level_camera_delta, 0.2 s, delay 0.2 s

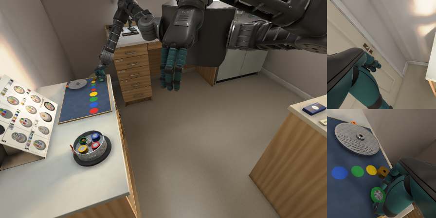R -500 653 1095, -1 100 -1, -89 0 45, 18, tips 15 25 124, 15 72 125, 6 44 69, -10 41 61. L 21 207 371, 0 100 0, 40 0 92, 96, tips 15 12 123, 21 -106 124, 4 -106 125, -13 -107 122. Base. Camera 1537, -3 67 75, 100 4 0

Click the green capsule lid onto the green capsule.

R502494500500500499485t500505499i501492499m500500500r500500500 L501500500 B500500500
